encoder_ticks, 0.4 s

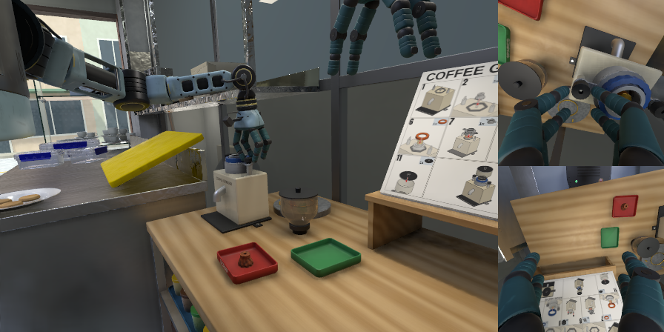R joints 98 12 -74 57 -93 109 136, 564 -78 389, 0 0 -100, 0 100 0, 112, tips 19 -66 131, 19 66 131, -19 66 131, -19 -66 131. L joints 66 54 -62 78 -109 92 134, 557 376 204, 8 3 -100, -42 91 0, 29, tips 18 22 131, 19 -24 131, -19 -23 131, -19 23 131. Torso joints 738. Base. Camera 256 -387 324, 35 92 -18, 93 -36 -6
3167,2182,1203,2695,993,3289,3593,112,19,-66,131,19,66,131,-19,66,131,-19,-66,131,2799,2663,1348,2933,810,3090,3572,29,18,22,131,19,-24,131,-19,-23,131,-19,23,131,738,0,0,2048

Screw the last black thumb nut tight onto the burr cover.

3167,2182,1203,2695,993,3289,3593,112,19,-66,131,19,66,131,-19,66,131,-19,-66,131,2800,2663,1347,2932,812,3090,3554,14,18,17,131,19,-13,131,-19,-12,131,-19,15,131,738,0,0,2048
